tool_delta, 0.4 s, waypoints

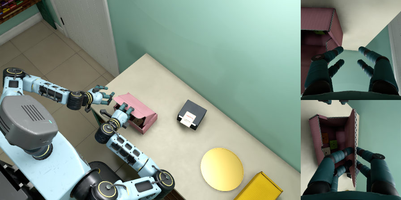R -101 1088 516, 38 54 75, 37 -83 42, 0, tips 18 -1 128, 19 12 129, -19 11 130, -19 -2 129. L -218 1142 634, 54 65 53, -74 7 67, 34, tips 19 25 131, 19 -25 131, -19 -25 131, -19 25 131. Base. Camera 1270, 0 89 46, 100 -1 0

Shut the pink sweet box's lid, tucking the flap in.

R500500499500500500500t500509495i500481491m500480490r500520488 L479513538507539495501t500500500i500499500m500499500r500500500 B500500500
